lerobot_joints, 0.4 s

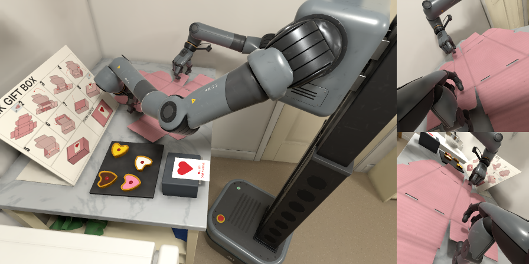R joints 32 21 -16 71 62 -77 -64, 619 -152 33, 2 2 -100, 21 98 3, 28, tips 17 16 107, 27 77 109, 6 44 75, -13 40 67. L joints 38 28 -27 64 76 -73 -68, 626 159 29, 2 -3 -100, -13 99 -4, 28, tips 17 -16 108, 27 -77 109, 6 -44 75, -13 -40 67. Torso joints 735. Base. Camera 33 660 646, 35 -61 -71, -84 -55 6
{"right_j1.pos": 32.4, "right_j2.pos": 20.8, "right_j3.pos": -16.1, "right_j4.pos": 70.6, "right_j5.pos": 62.2, "right_j6.pos": -77.2, "right_j7.pos": -63.7, "right_grip.pos": 29, "right_thumb_x.pos": 17.2, "right_thumb_y.pos": 16.3, "right_thumb_z.pos": 107.5, "right_index_x.pos": 26.7, "right_index_y.pos": 77.0, "right_index_z.pos": 108.9, "right_middle_x.pos": 5.6, "right_middle_y.pos": 43.9, "right_middle_z.pos": 74.6, "right_ring_x.pos": -13.1, "right_ring_y.pos": 40.3, "right_ring_z.pos": 66.9, "left_j1.pos": 38.4, "left_j2.pos": 28.0, "left_j3.pos": -27.3, "left_j4.pos": 64.5, "left_j5.pos": 76.3, "left_j6.pos": -72.5, "left_j7.pos": -68.1, "left_grip.pos": 29, "left_thumb_x.pos": 16.9, "left_thumb_y.pos": -15.8, "left_thumb_z.pos": 107.9, "left_index_x.pos": 26.7, "left_index_y.pos": -76.9, "left_index_z.pos": 108.9, "left_middle_x.pos": 5.6, "left_middle_y.pos": -44.0, "left_middle_z.pos": 74.7, "left_ring_x.pos": -13.1, "left_ring_y.pos": -40.2, "left_ring_z.pos": 66.8, "t1.pos": 735.4, "forward.pos": 0.0, "left.pos": 0.0, "turn_left.pos": 0.0}

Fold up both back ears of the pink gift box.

{"right_j1.pos": 34.2, "right_j2.pos": 19.9, "right_j3.pos": -20.2, "right_j4.pos": 75.2, "right_j5.pos": 56.5, "right_j6.pos": -79.4, "right_j7.pos": -55.4, "right_grip.pos": 26, "right_thumb_x.pos": 18.3, "right_thumb_y.pos": 18.1, "right_thumb_z.pos": 105.9, "right_index_x.pos": 26.5, "right_index_y.pos": 77.1, "right_index_z.pos": 109.1, "right_middle_x.pos": 5.6, "right_middle_y.pos": 43.8, "right_middle_z.pos": 74.8, "right_ring_x.pos": -13.1, "right_ring_y.pos": 40.3, "right_ring_z.pos": 66.4, "left_j1.pos": 39.8, "left_j2.pos": 27.7, "left_j3.pos": -31.3, "left_j4.pos": 71.3, "left_j5.pos": 69.9, "left_j6.pos": -73.8, "left_j7.pos": -58.0, "left_grip.pos": 26, "left_thumb_x.pos": 18.2, "left_thumb_y.pos": -19.0, "left_thumb_z.pos": 106.0, "left_index_x.pos": 26.6, "left_index_y.pos": -77.1, "left_index_z.pos": 108.7, "left_middle_x.pos": 5.6, "left_middle_y.pos": -44.0, "left_middle_z.pos": 74.9, "left_ring_x.pos": -13.1, "left_ring_y.pos": -40.2, "left_ring_z.pos": 66.1, "t1.pos": 735.0, "forward.pos": 0.0, "left.pos": 0.0, "turn_left.pos": 0.0}
